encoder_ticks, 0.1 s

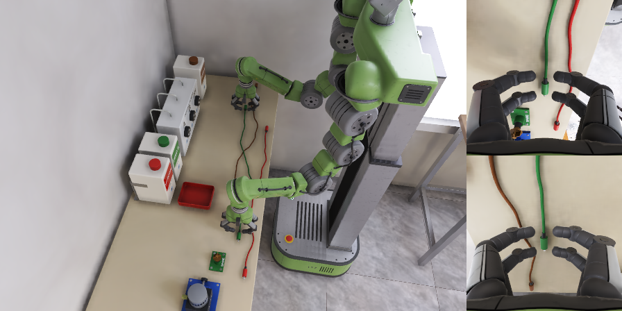R joints 5 -7 27 94 60 -150 52, 447 -237 27, 1 -3 -100, 100 7 1, 24, tips 18 -20 131, 18 20 130, -18 20 130, -18 -20 130. L joints 32 -6 20 102 114 154 85, 377 388 28, 0 3 -100, -100 -4 0, 24, tips 18 20 131, 18 -20 130, -18 -20 130, -18 20 131. Torso joints 714. Base. Camera 292 981 1242, 11 -60 -79, -99 -17 -1
2106,1969,2354,3119,2730,344,2638,24,18,-20,131,18,20,130,-18,20,130,-18,-20,130,2411,1976,2280,3207,3342,3798,3012,24,18,20,131,18,-20,130,-18,-20,130,-18,20,131,714,0,0,2048

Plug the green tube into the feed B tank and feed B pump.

2105,1977,2329,3122,2703,377,2610,24,18,-20,130,18,20,131,-18,20,131,-18,-21,130,2413,1987,2247,3214,3377,3757,3045,24,18,20,131,18,-20,130,-18,-20,130,-18,20,130,714,0,0,2048
